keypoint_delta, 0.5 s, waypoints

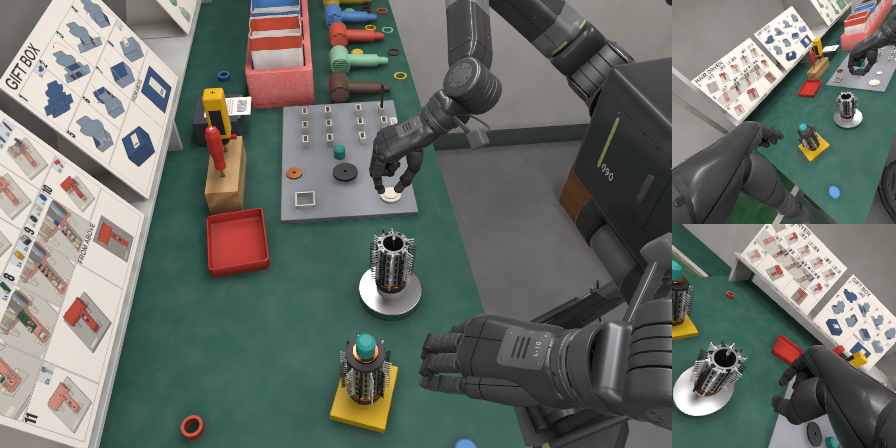R 75 651 679, -13 99 -2, -98 -13 -16, 7, tips 15 31 124, 16 62 126, 7 43 74, -10 41 66, -22 40 59. L 145 507 250, 8 98 16, 89 0 -45, 96, tips 15 12 123, 21 -106 124, 4 -106 125, -13 -107 122, -28 -104 102. Base. Camera 840, -3 74 67, 100 3 0

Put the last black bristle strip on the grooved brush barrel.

R505517702509500499499500503t500499501i500500500m500500500r500499500l501499501 L500499501 B500500500
